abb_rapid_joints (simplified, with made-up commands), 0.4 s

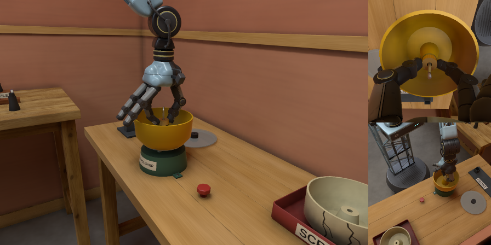R joints -29 40 -39 106 34 47 165, 700 1 164, -1 0 -100, -98 21 1, 25, tips 0 -26 175, 30 126 155, 0 22 178, -30 126 156. Torso joints 512. Camera 225 -576 420, 66 67 -34, 72 -69 3
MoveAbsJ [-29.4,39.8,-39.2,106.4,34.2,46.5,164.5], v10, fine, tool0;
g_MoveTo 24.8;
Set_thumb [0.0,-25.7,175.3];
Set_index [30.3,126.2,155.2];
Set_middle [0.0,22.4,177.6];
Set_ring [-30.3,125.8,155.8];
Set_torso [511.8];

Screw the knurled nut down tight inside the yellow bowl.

MoveAbsJ [-31.0,40.8,-41.3,106.1,35.6,47.5,167.4], v30, fine, tool0;
g_MoveTo 10.0;
Set_thumb [0.0,-10.5,170.0];
Set_index [30.3,126.2,155.1];
Set_middle [0.0,-1.5,168.1];
Set_ring [-30.3,125.9,155.7];
